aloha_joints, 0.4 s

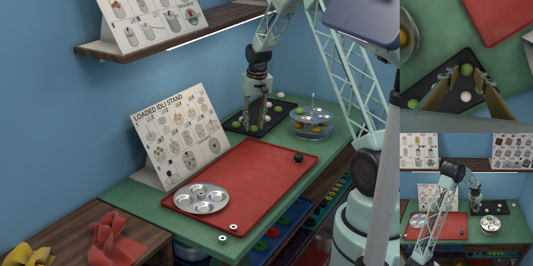R joints 34 37 105 -2 33 9, 677 -444 860, 8 -7 -99, 67 74 0, 52. Torso joints 14. Camera -175 1226 1715, 51 -74 -43, -83 -56 -2
[0.595, 0.638, 1.834, -0.028, 0.568, 0.163, 0.30, 0.014]

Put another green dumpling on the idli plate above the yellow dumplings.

[0.595, 0.638, 1.834, -0.026, 0.567, 0.153, 0.20, 0.014]
